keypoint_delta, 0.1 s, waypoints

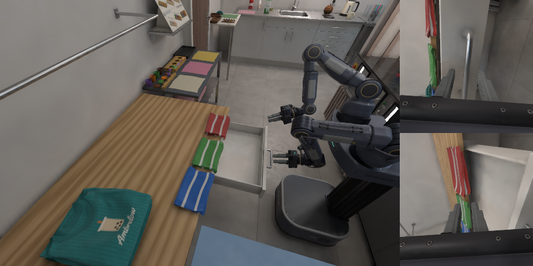R 445 740 899, -93 37 3, 36 93 -11, 18. L 463 894 702, -91 31 27, 30 95 -9, 40. Base. Camera 1650, 0 69 72, 100 0 0

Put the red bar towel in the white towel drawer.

R500500499 L507498498500499500500499500 B499500500
